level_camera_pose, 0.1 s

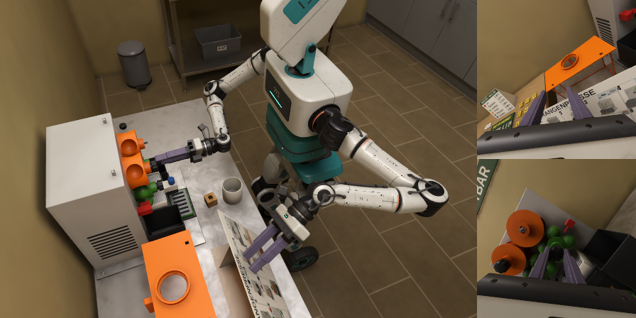R -301 934 814, -93 0 -36, -14 92 36, 33. L 36 841 376, -71 50 -50, -24 50 83, 52. Base. Camera 1190, 0 75 66, 100 0 0
R425734453407500464486592536033 L509710344429550450476550583052 B500500500

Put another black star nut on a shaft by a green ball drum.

R423734453407500464486592536023
